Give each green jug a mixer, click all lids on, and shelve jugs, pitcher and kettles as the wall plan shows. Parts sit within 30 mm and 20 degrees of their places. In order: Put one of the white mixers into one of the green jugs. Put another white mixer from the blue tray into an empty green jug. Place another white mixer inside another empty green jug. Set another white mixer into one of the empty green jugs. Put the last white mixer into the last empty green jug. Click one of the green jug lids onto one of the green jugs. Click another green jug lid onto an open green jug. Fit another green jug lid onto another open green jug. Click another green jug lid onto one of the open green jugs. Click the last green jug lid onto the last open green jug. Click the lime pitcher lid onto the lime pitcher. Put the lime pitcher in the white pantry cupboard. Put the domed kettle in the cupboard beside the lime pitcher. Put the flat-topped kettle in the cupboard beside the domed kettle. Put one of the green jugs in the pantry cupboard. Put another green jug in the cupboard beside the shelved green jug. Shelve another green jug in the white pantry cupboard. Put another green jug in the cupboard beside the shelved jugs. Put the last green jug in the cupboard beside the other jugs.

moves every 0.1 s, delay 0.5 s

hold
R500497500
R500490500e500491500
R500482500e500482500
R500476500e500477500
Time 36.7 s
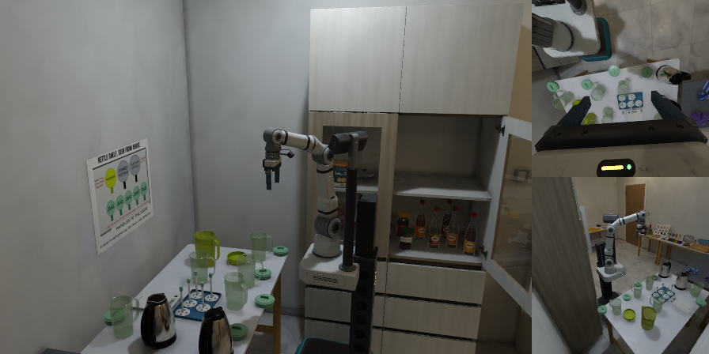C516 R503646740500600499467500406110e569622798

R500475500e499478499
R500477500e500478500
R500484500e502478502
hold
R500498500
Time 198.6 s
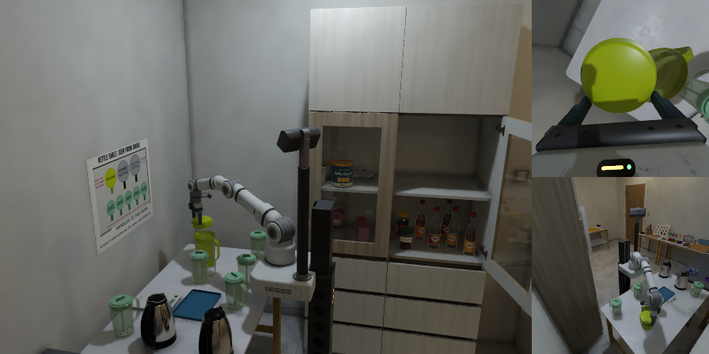C516 R387751895500600500545500411109e449676827

hold
R501500496501500500500
R503501490502500501500
R506501481503501502500
R509502473504501502500
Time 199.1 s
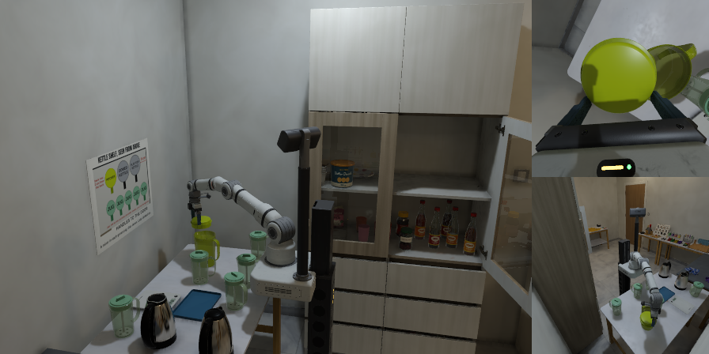C516 R386751895500600500544500410109e449677827

R511502466506501502500
R512503462506501503500
R512504463505501503500
R512506468504501502500
R508510477
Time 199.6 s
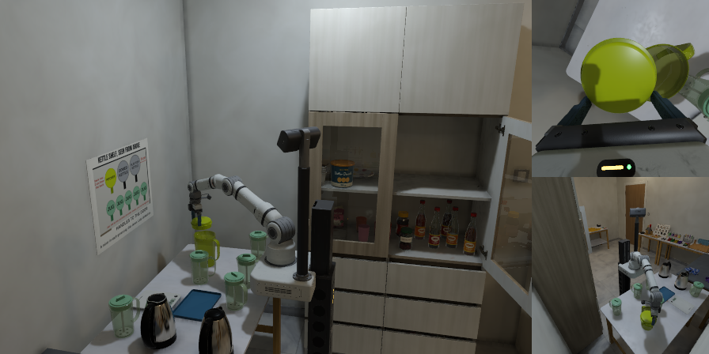C516 R387751891498600502544503410109e450669824

R506513486499500499500
R502512495494500497500
R500510500490500495500
R499508503491500496500
R499507504494500497500
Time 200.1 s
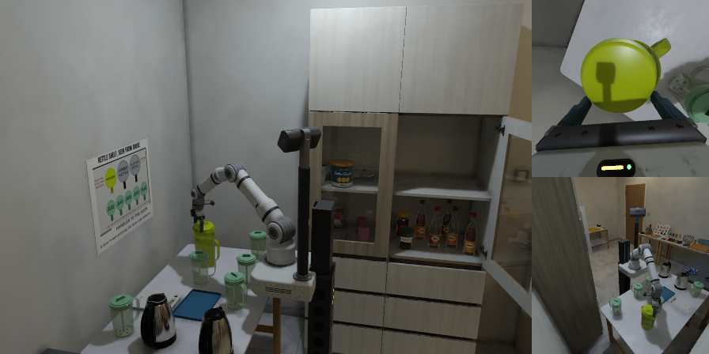C516 R392753874494599512541514410109e455647811

R499504503497500499500
hold
hold
hold
R500501500500503500500
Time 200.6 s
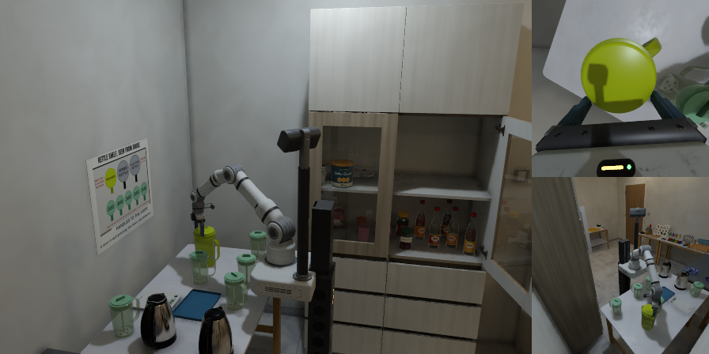C516 R394759871499600503542503409108e453652814

R500503501500506500500
R500503501
R500502501
hold
R500500499500498500500
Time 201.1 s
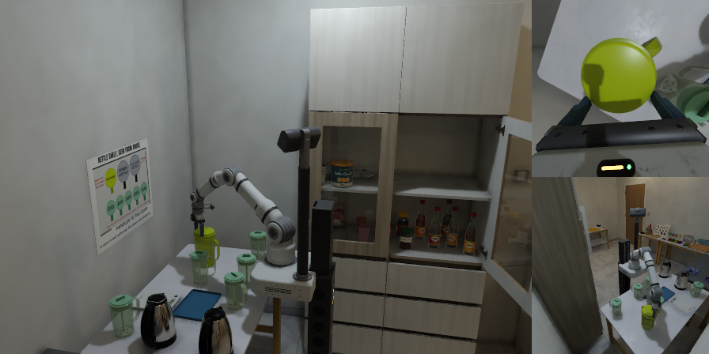C516 R393760871500600500542500409108e452654815

R500500498500496500500
R501500498500496500500
R501499499500496500500
R501499499500496500500
hold
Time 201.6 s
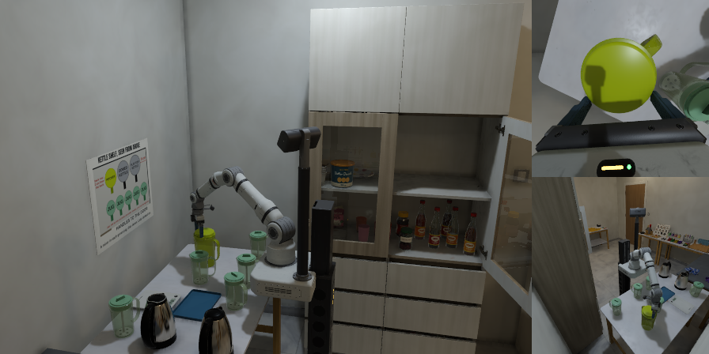C516 R393761872500600500537500407108e452655816

hold
hold
R500498501498500498500
R500496501496500498500
R500496500498500499500
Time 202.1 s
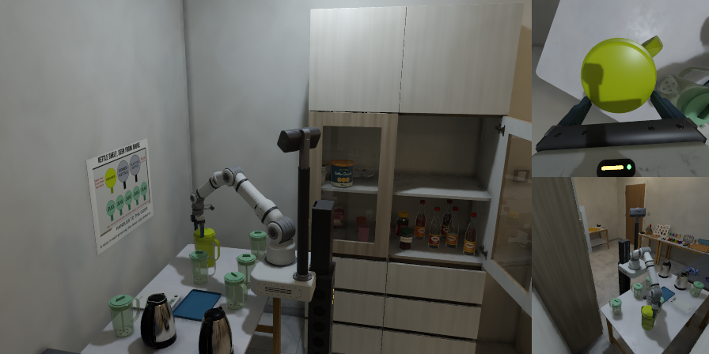C516 R393761871500600500544500410108e452655815

R501497499502500501500
R500499499504502502500
R500503501502505501500
R499504502
R500503501
R500500500500501500500
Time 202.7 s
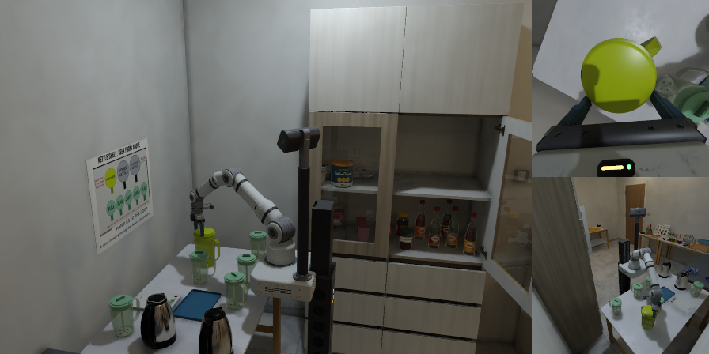C516 R393760871501600497544496410108e452656816

R500500500500502500500
R500500501500504500500
R500500501500504500500
R500499501500504500500
R500500501500504500500
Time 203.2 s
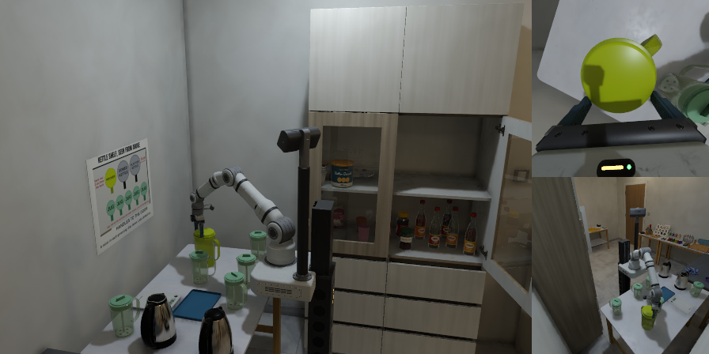C516 R393761872500600500540500408108e452655815

R500500501500503500500
hold
hold
hold
R500501500
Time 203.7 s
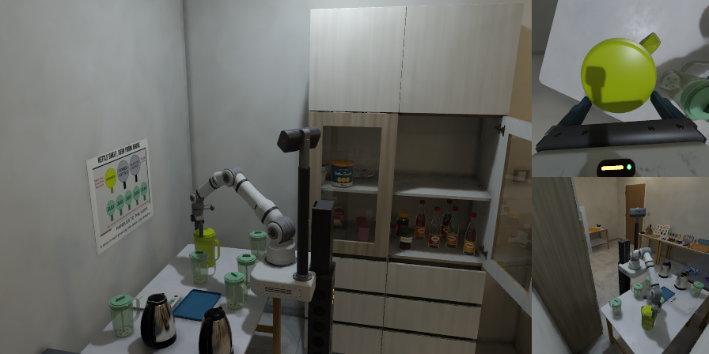C516 R393761872500600500536500407108e452656816

R500501499500499500510
R500501499
hold
hold
hold
hold
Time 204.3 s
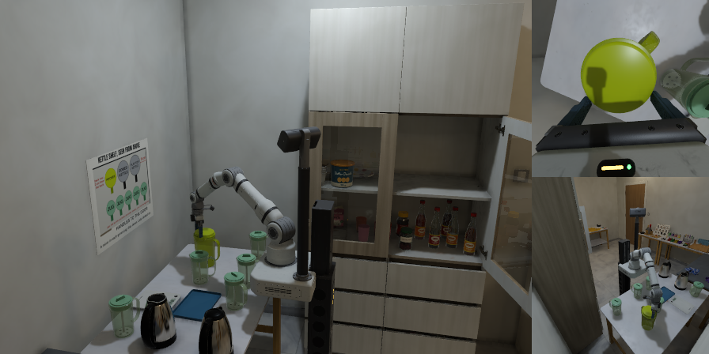C516 R393762872500600500532500405108e452656816

R496497499
R492494497500501500500
R493485498500503500500
R500478502500504500470
R513481506
R523492508500501500500
R524503507
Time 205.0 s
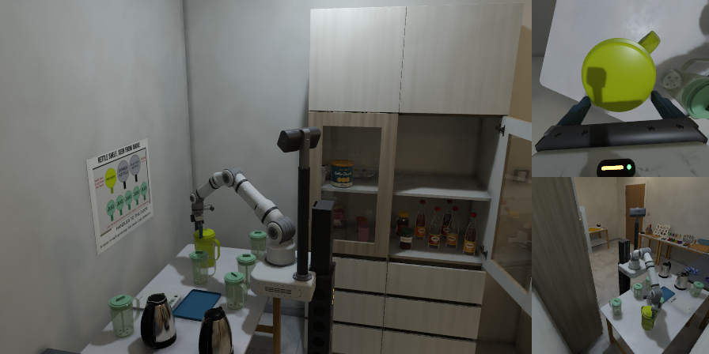C516 R393762872500600500533500406110e451656816

R520511506
R512516503
R504519501
R500519500
R500518500
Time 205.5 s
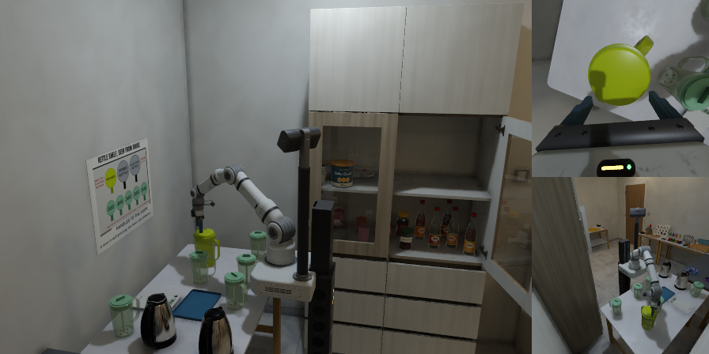C516 R395754873500600500529500404098e454652815

R500519500
hold
hold
R500513500
R500506500500500499530
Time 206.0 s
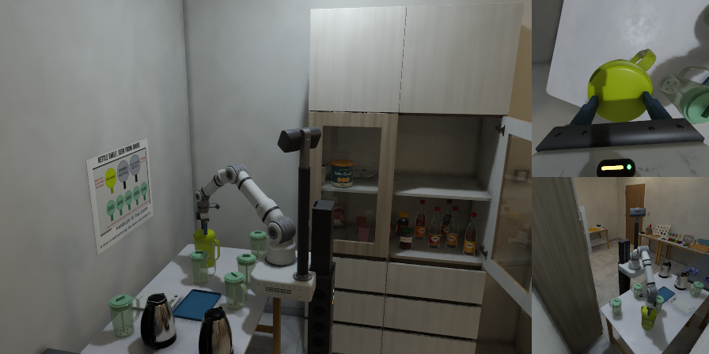C516 R401760875500600500529500404080e456652817

R499495499
R496485499
R487483496
R479491493
R475503493
R477510495
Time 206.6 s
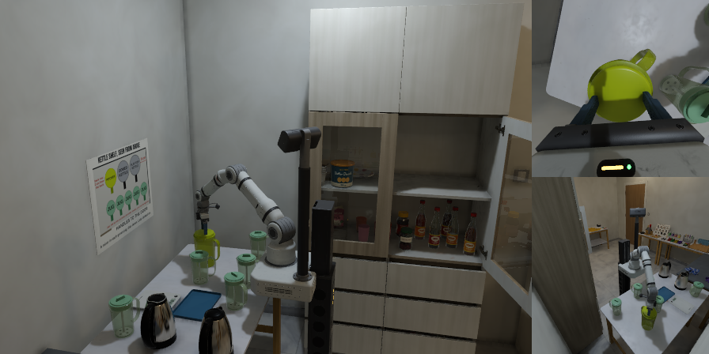C516 R401760875500600500529500404080e456652817

R489516497
R500518500
R508514502
R510506503
R508501502
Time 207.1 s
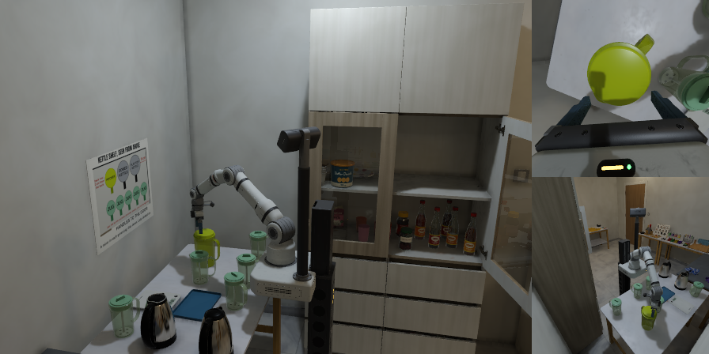C516 R393756873500600500529500404110e453653815

R503500501
hold
R500501500500500500492
R500500500
hold
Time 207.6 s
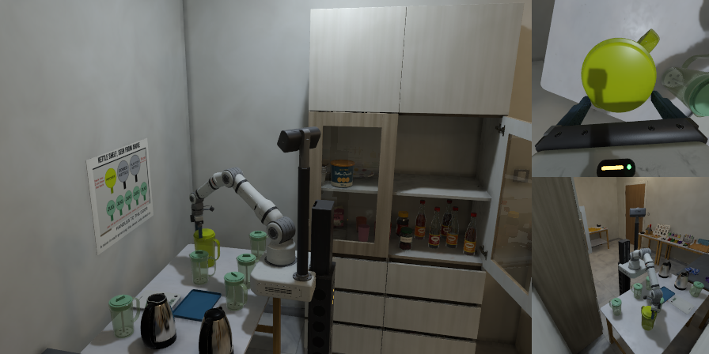C516 R393762873500600500529500404110e451657816

hold
hold
R500498500
R500496500
R500494500
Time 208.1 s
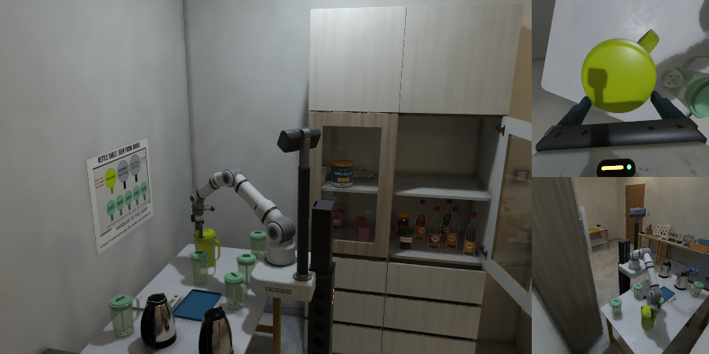C516 R393762873500600500529500404109e451657816

R501494500
R501496500
R500497500
hold
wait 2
R501502500
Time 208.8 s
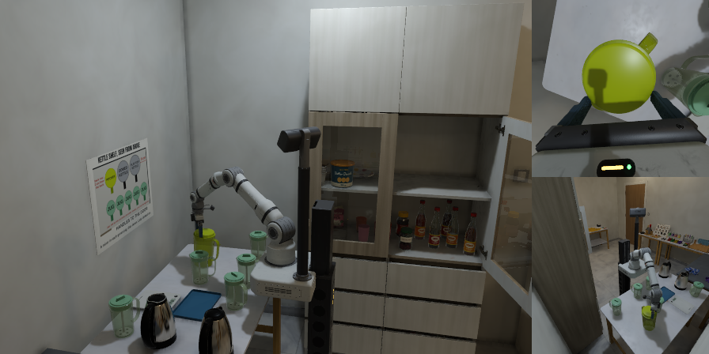C516 R393761873500600500529500404109e452656816

R501504499
R501507499
R501509500500500500510
R501509500
hold
hold
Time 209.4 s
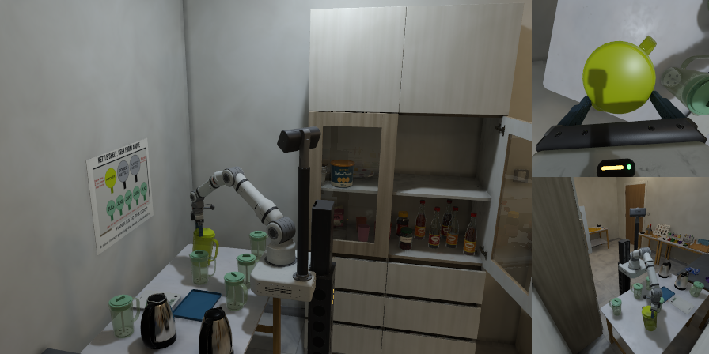C516 R393760873500600500529500404108e452656816

hold
R501500500
hold
hold
hold
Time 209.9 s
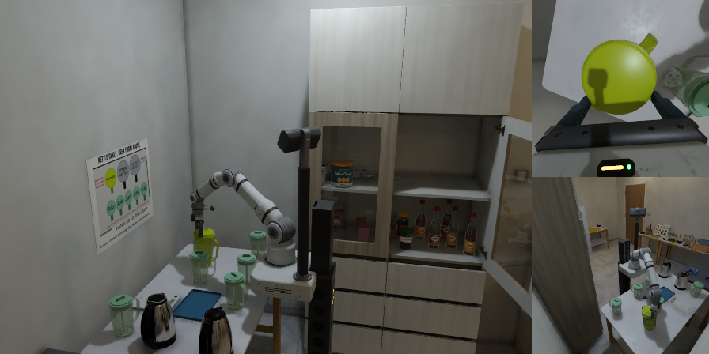C516 R393762873500600500529500404110e451656816

R496496499
R492489497500501500490
R493475496501501501460
R498465496502503502460
R511470494505507504460
R521484491507512507460
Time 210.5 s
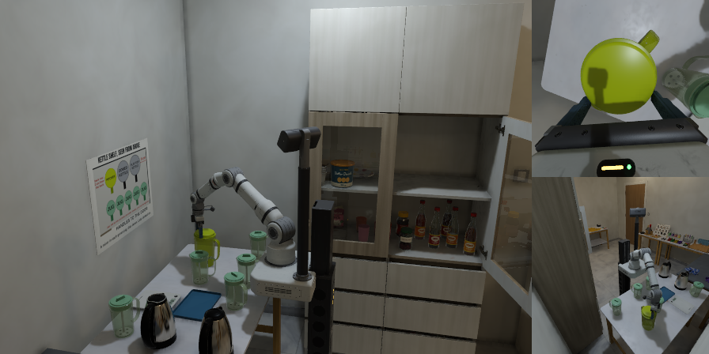C516 R393763873500600500529500404110e451657816

R526496489509514509466
R527501489509514509500
R527505490509514510500
R526506492508514511500
R526507494508514511500
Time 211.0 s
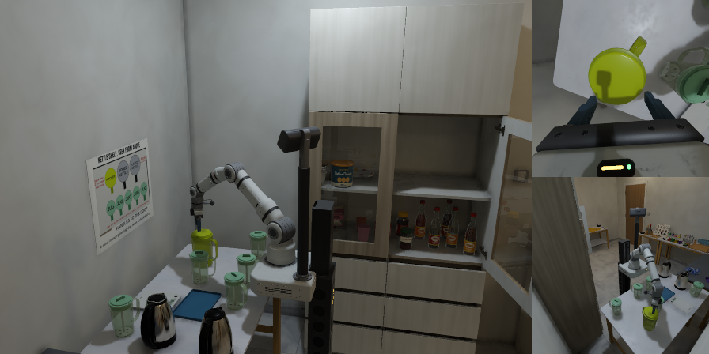C516 R392751871497600503524504403086e454649812

R525508497507513511500
R523509498506513511500
R521510499504512511500
R519511497502511512500
R517512497499510513500
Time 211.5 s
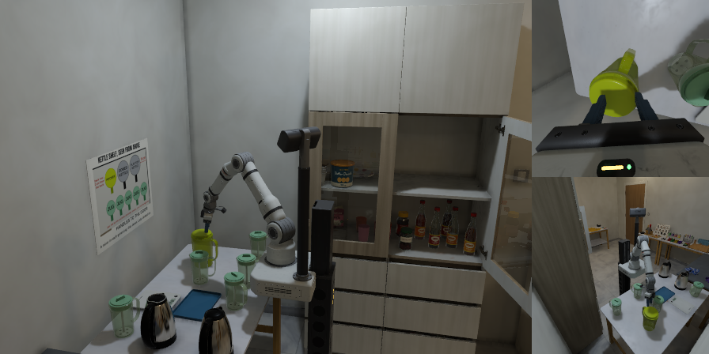C516 R407752866482596523494522403052e466633803

R516514495496508515500
R516516492493507516500
R515517490491506516500
R513515493491505514500
R510511495493503510500
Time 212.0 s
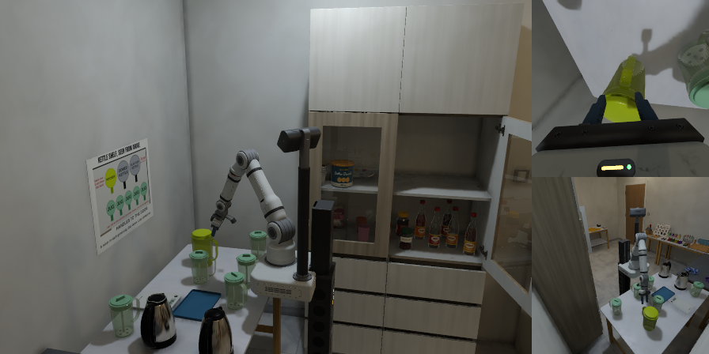C516 R418757865469588536468526409052e472629802

R506507497495502506500
R503503498
R501500499499500501500
hold
hold
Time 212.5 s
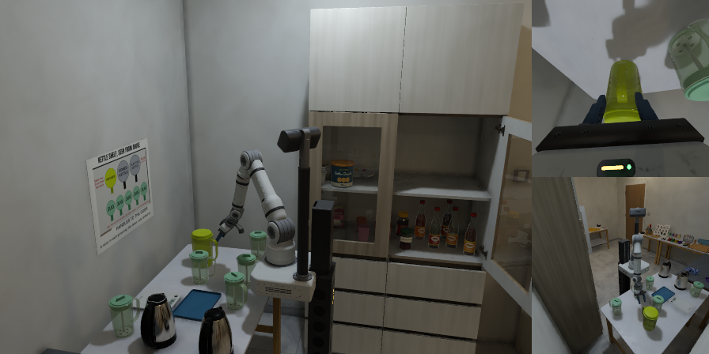C516 R425764862452582531454507412052e476631810

R496504502500499500500
R492508504500498500500
R487516507500497500500
R482523509500497500500
R481526510
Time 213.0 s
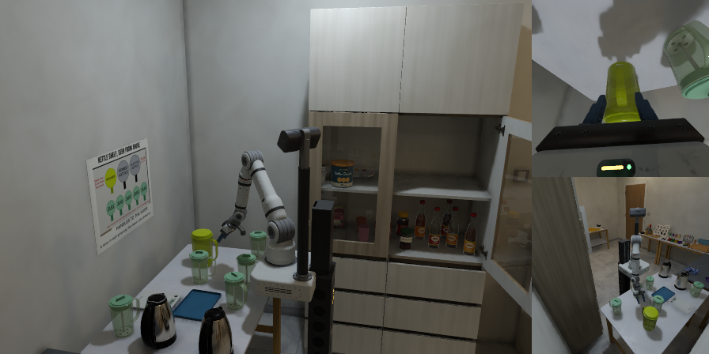C516 R427766861448581528452500412052e478633812

R482525509500499500500
R487519506
R492513504
R496506502
hold
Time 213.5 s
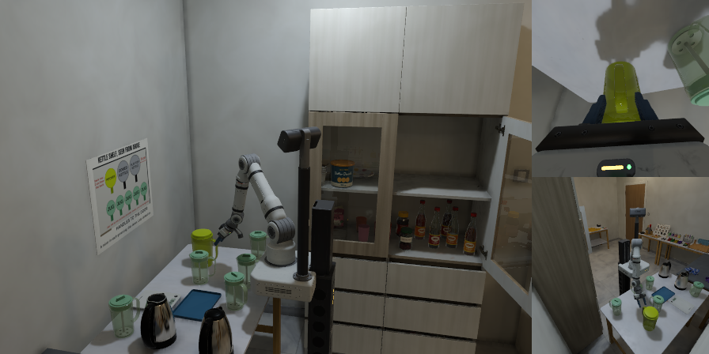C516 R421774864447581526456500410052e474638817

hold
R500499500500500500460
R500500500500500500460
R500500500500500500460
R501500500500500500460
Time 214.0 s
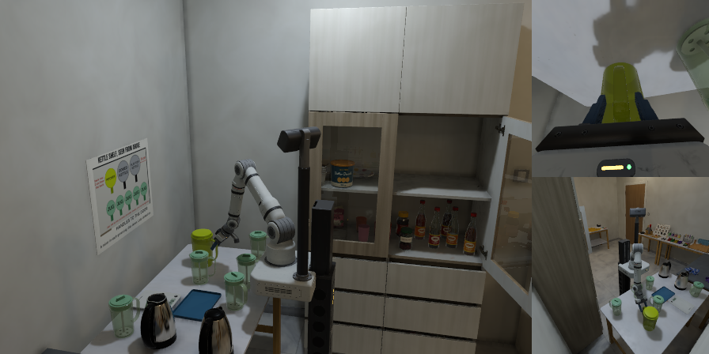C516 R416781866447581525456500410052e468647822

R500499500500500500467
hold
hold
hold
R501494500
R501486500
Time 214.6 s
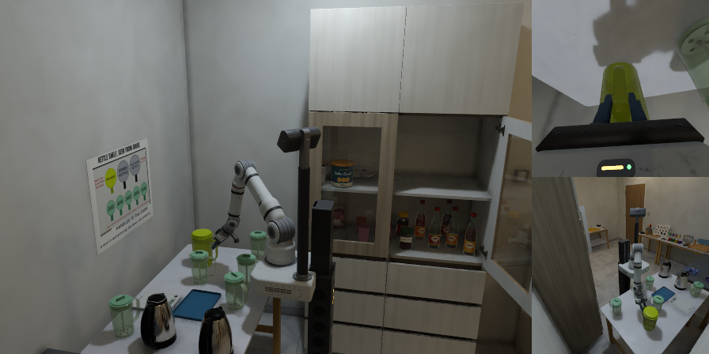C516 R416781866447581525456500410025e468647822

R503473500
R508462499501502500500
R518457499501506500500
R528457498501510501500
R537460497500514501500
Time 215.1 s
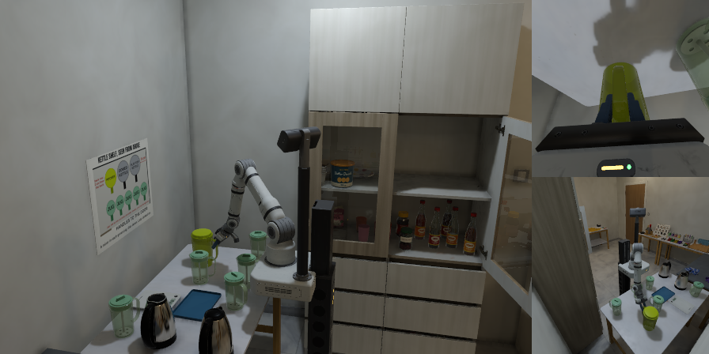C516 R416780866447581525456500410025e468646821

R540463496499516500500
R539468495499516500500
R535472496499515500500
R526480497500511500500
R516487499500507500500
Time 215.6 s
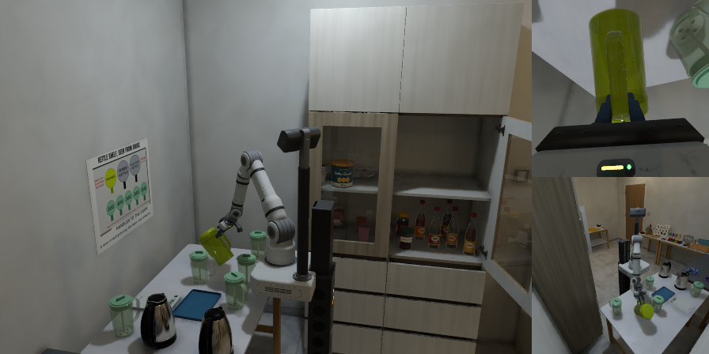C516 R423763866449581530450501414025e477632811

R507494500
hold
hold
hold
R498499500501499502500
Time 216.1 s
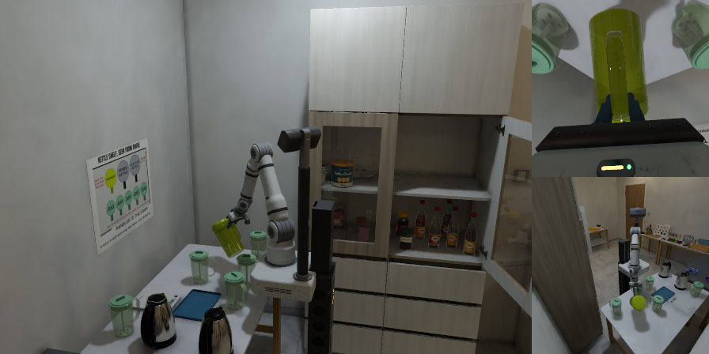C516 R442746863459581542429499430025e490619797

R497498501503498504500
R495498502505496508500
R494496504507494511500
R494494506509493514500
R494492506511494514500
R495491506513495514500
